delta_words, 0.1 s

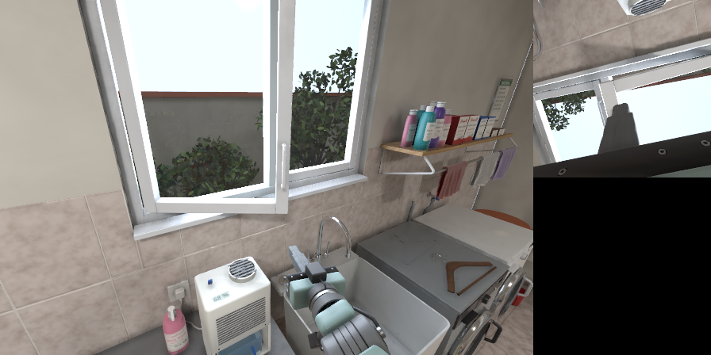R 70 378 467, -25 7 97, -97 0 -25, 0. Base. Head -30 20. Camera 934, 0 35 94, 100 0 0

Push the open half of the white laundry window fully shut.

R up 1 away 1 open 1 B535484501
